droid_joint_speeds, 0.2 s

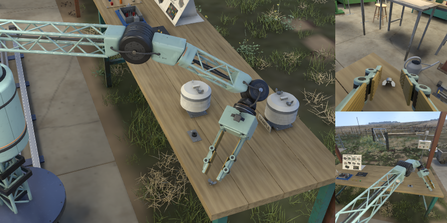R joints 66 84 34 -47 94 -53, 205 -976 54, -82 5 -58, 5 100 1, 46. Torso joints 170. Base. Camera -789 -1374 1201, 66 40 -63, 52 -85 1

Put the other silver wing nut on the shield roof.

[0.00, 0.04, -0.04, 0.00, 0.00, -0.01, 0.74, 0.000, 0.000, 0.000, 0.00]
